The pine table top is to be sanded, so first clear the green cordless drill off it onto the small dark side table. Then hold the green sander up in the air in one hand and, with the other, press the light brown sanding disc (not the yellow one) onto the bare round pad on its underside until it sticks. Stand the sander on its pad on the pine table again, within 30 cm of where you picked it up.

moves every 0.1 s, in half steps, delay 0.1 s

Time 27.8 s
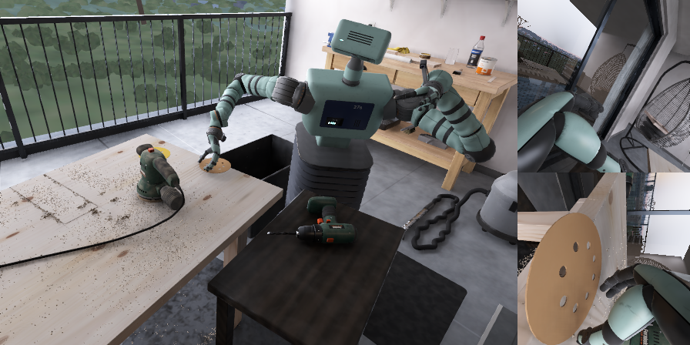C530 R460663537443573463551497414059t512504604i518576605m503576605e493611640 L610568475407522470473513595081t513510603i518411604m503411605e697614505

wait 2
R502496501
hold
R502492501 L502492504
R502482504e487472498 L503480507e511472512
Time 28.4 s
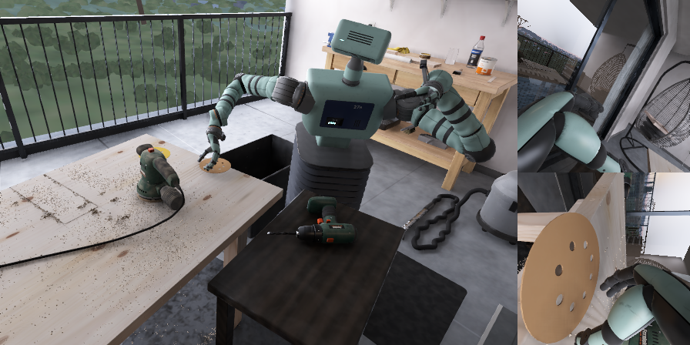C530 R460662537443573463552497414061t513502604i518576605m503576605e493611640 L610568475407522470473513595081t513510603i518411604m503411605e697614505

R502468504499500502500e478450500 L503464507497500501500e519452525
R501454506497500501500e476444501 L503452509e514444529
R501446506e476442501 L503448509e509442525
R502446501e478446500 L502448504e504444522
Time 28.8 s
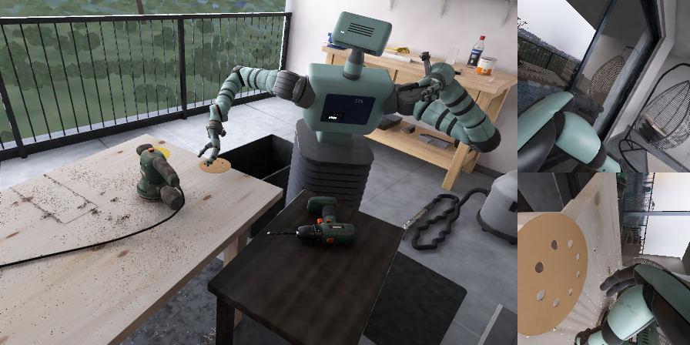C530 R460656538443573462552496414061t513502604i518576605m503576605e489601641 L610561476407521470473515595081t513510603i518411604m503411605e700604509

R500452500e481454499 L503452499e502450518
R500460500e486464500 L503462499e501460517
R502462501e487468501 L503464499e501464517
R503460502e487466501 L503462499e499462516
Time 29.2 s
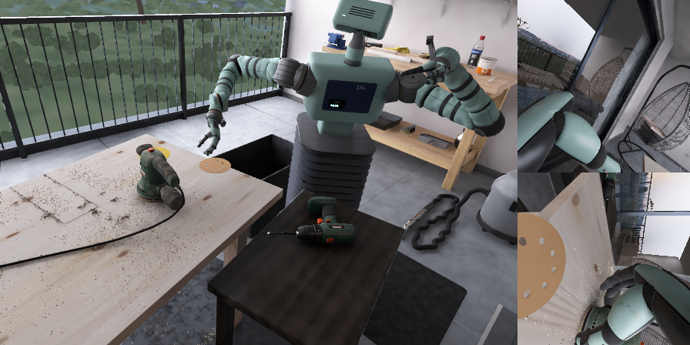C530 R460645538443573462552496414061t513502604i518576605m503576605e486590641 L610550476407521470473514595081t513510603i518411604m503411605e701593513

R503460502e486464500 L503462502e499464516
R502460501e487464498 L503462502e497464515
R502462501e487462498 L503464499e497464515
R502462501502500501500e485460497 L501466498e496466514
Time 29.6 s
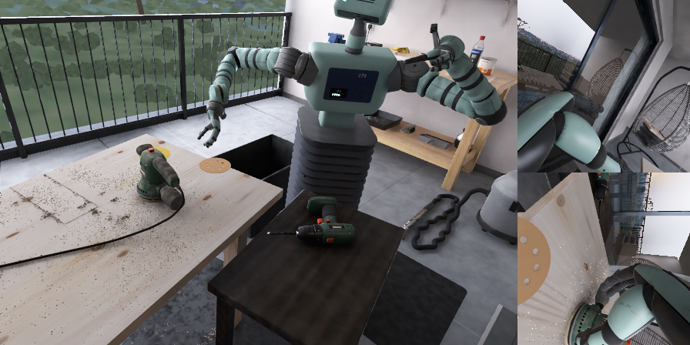C530 R460636538443573462552496414061t513502604i518576605m503576605e482580642 L610541476407521470473515595081t513510603i518411604m503411605e701582518

R502464501e486460496 L501468498e496468514
R502474501e486466496 L504478498503500499500e497476515
Re490478493 Le497490508
L503498499
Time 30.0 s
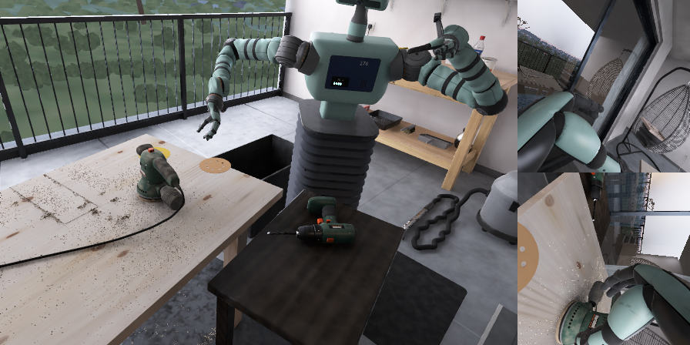C530 R460630537443573462552496414061t513502604i518576605m503576605e480573641 L610535475407522470473513595081t513510603i518411604m503411605e701577521

hold
hold
hold
R506498506504496505500t500503500i500498500m500498500
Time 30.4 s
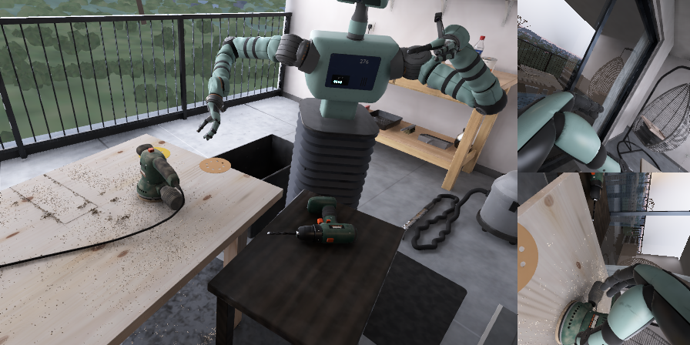C530 R460630537443573463552497414061t513502604i518576605m503576605e480572641 L610536475407522470473513595081t513510603i518411604m503411605e701577521

R511502509508492510500t500508500i500493500m500493500
R519510515512488518500t500513500i500488500m500488500
R527520520517482525500t500513500i500488500m500488500
R538532530520476532500t500504500i500495500m500495500
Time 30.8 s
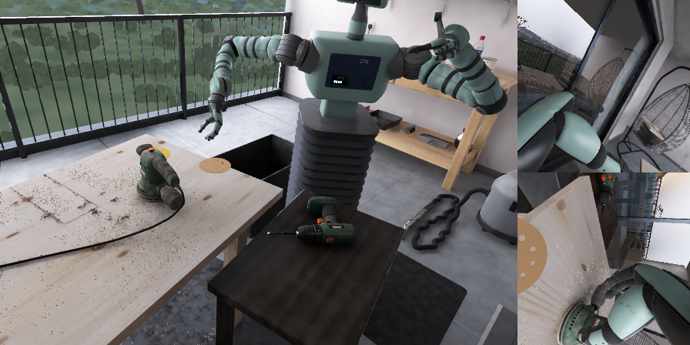C530 R463633540438569463558509419045t513511604i518568605m503568605e480572642 L610536475407522470473513595081t513510603i518411604m503411605e701577521

R548546539522474536500t500510499i500494499m500497499
R556556546523474534500t500499500i500498500m500498500
R559560549523474534500t500503500i500496500m500496500
R559562549523474534500t500506499i500495500m500497500
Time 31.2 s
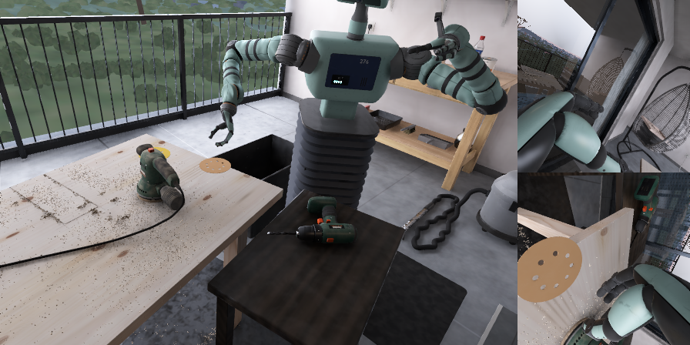C530 R473644548428557461566538435032t513517604i518561605m503563605e487580647 L610536475407522470473513595081t513510603i518411604m503411605e701577521

R557562548525476535500t502522494i499486497m500493498
R550554540525474535500t500501500i500499500m500499500
R538544533525472535500i500504500e526534505
R525532524525472538500i500507502e514528497
